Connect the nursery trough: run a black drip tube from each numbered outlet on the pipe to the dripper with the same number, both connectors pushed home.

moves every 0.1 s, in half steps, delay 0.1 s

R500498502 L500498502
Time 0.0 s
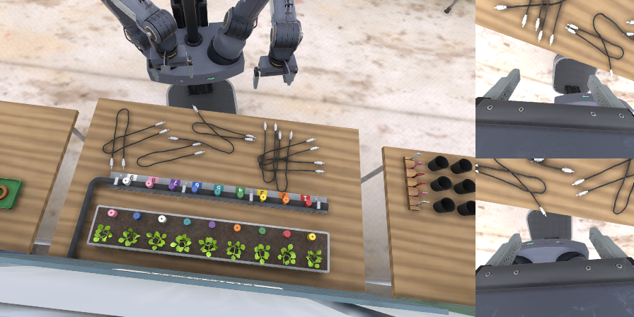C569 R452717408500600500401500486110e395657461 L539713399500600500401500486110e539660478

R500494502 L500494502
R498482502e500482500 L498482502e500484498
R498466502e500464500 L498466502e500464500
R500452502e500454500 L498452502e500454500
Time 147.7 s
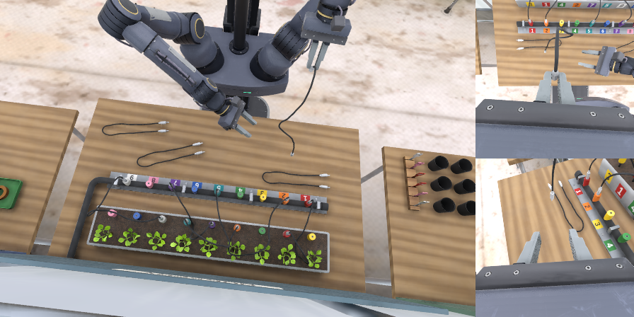C569 R523738367573562471463500407045e423658414 L557660378492593463402500520010e596640461

hold
hold
hold
hold
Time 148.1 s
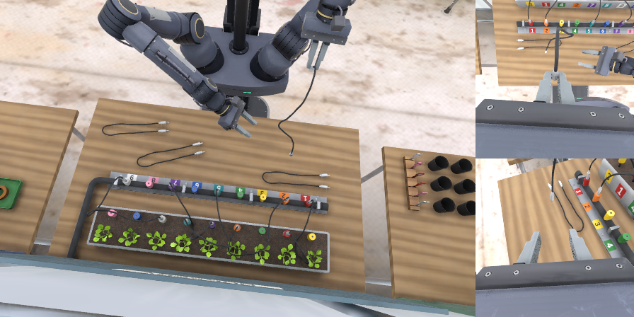C569 R523738367573562471463500407045e423658414 L557660378492593463402500520010e596640461

hold
hold
hold
hold
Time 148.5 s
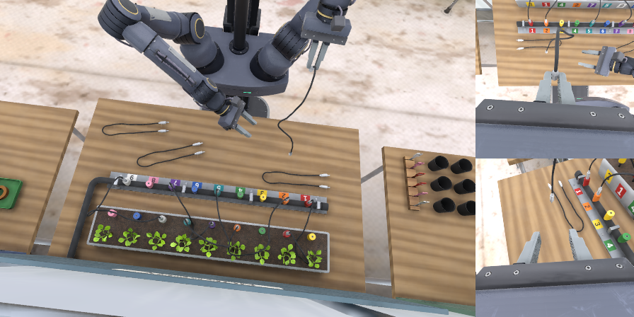C569 R523738367573562471463500407045e423658414 L557660378492593463402500520010e596640461

hold
hold
hold
hold
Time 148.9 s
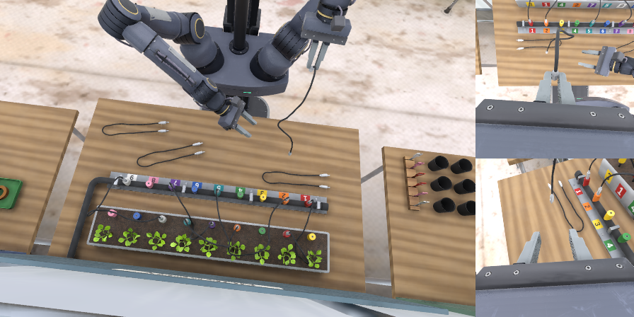C569 R523738367573562471463500407045e423658414 L557660378492593463402500520010e596640461

hold
hold
hold
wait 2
R516514498
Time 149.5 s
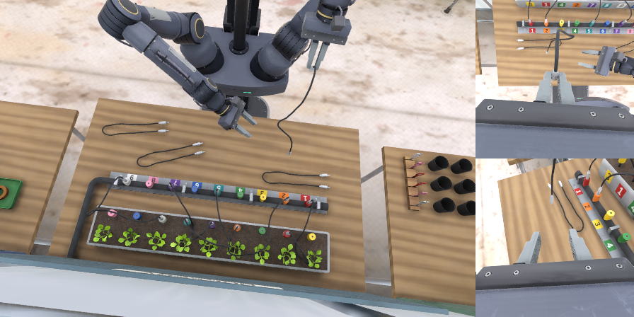C569 R523738367573562471463500407045e423658414 L557660378492593463402500520010e596640461

R536530494500504498500
R559546487500508498500
R573554483498510496500
R580556480496512497500
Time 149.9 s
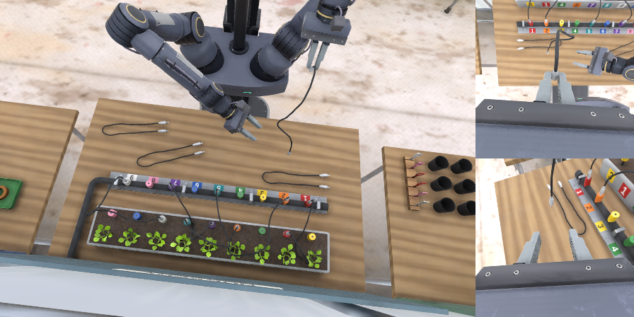C569 R530744366573561469460501408045e431660407 L557660378492593463402500520010e596640461

R580552478495514495500
R580546474497516494500
R579540470497514494500
R573530471498510496500
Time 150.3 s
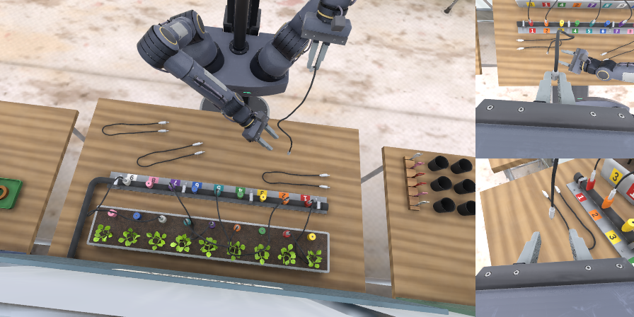C569 R548756360572558461452500412045e452666395 L557660378492593463402500520010e596640461

R559520473498506498477
R538508479
R523504487
R511500495
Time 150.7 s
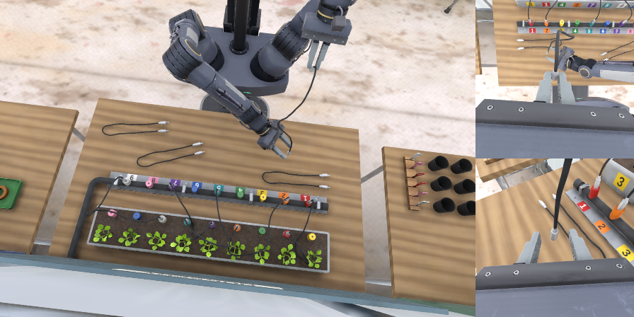C569 R561761354571556456447500415045e467672392 L557660378492593463402500520010e596640461

hold
hold
R498498502500500500478
hold
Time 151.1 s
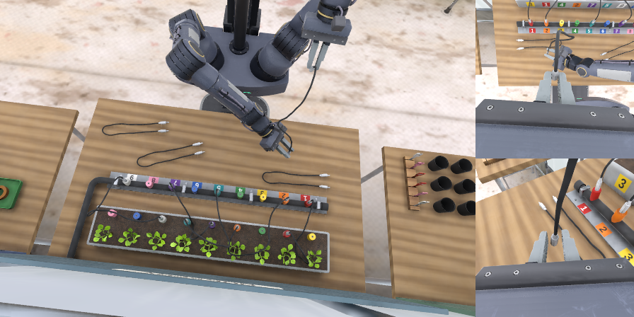C569 R563761353571556456447500415022e468672391 L557660378492593463402500520010e596640461

hold
hold
hold
hold
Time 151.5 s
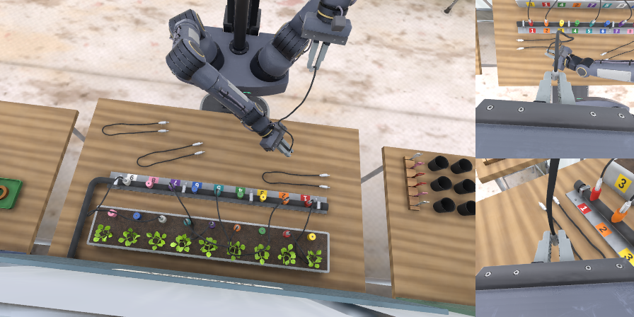C569 R563761353571556456447500415011e468672392 L557660378492593463402500520010e596640461

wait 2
R474496483502506500500 L490512485498500500500
R447494462502514502500 L480528466494500501500
R420492441504522503500 L470544447488500501500
R403488427505528505500 L464554436482500502500
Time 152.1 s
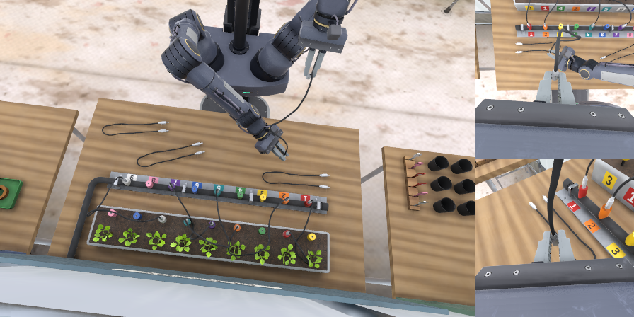C569 R556761348567557452442501419011e465671392 L555664372492592461402500520010e595639460

R394484418505534505500e470472518 L461560430480500504500
R392486420502538504500e482474516 L461560430478500505500
R396490422502540502500 L462558432478500505500
R398494420502540502500 L462558432480502504500
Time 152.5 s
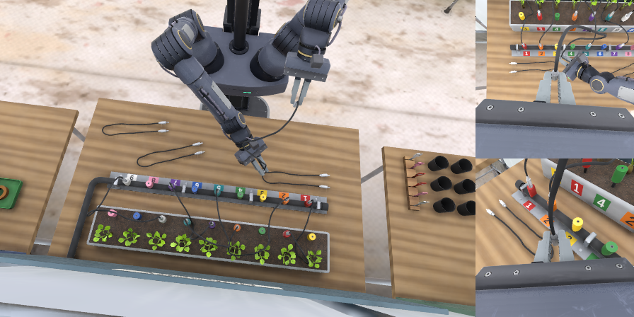C569 R533758330551561439423501436011e459666395 L547677357490585448402500520010e592637455

R409506428500538502500 L466554438484502504500
R427518442498532502500 L472544447488500501500
R455526463500520502500 L480530464
R478528481500510502500 L485520478
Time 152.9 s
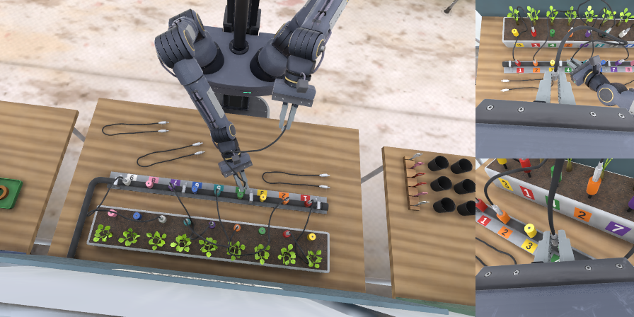C569 R516761316534561429409500458011e461665396 L540688344488579440402501520010e587636447

R491518493 L493510489498500502500
R496504500500502500500
hold
R500498504
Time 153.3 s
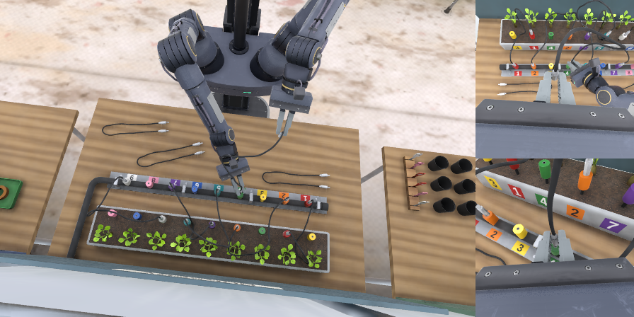C569 R514764314531562428408500460011e463667394 L539691342488579440402500520010e586635444

hold
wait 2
R500508500
R502518498
R502518498
